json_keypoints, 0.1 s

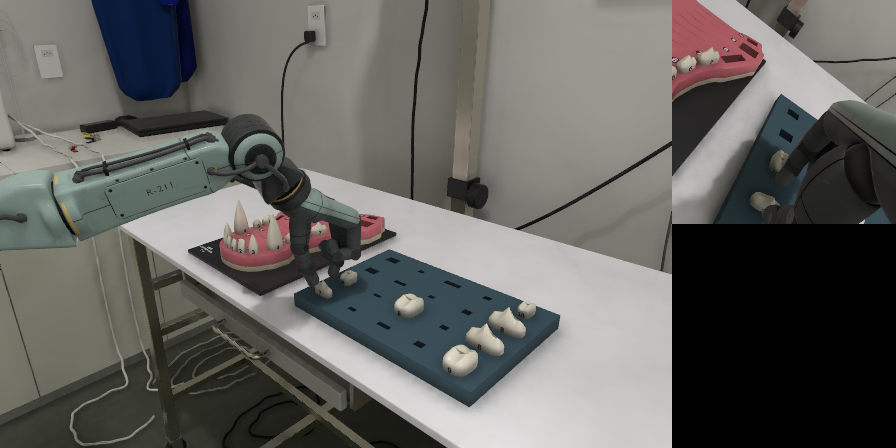R 505 -19 826, 0 0 -100, 99 13 0, 11, tips 19 35 148, 21 77 150, 8 52 90, -13 48 80. Camera 138 -660 1209, 48 79 -38, 85 -53 -3
{"arm": {"points": [504.9, -19.1, 945.9, 489.3, -21.0, 825.9, 520.0, -16.9, 825.9], "thumb": [19.3, 34.9, 148.4], "index": [20.8, 77.4, 150.3], "middle": [7.5, 52.5, 89.8], "ring": [-13.4, 48.4, 79.5]}}

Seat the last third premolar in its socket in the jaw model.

{"arm": {"points": [504.4, -18.9, 929.1, 489.7, -21.0, 809.1, 518.9, -17.1, 809.1], "thumb": [19.2, 36.6, 148.4], "index": [20.8, 75.2, 149.8], "middle": [8.5, 52.5, 89.8], "ring": [-13.3, 48.4, 79.6]}}
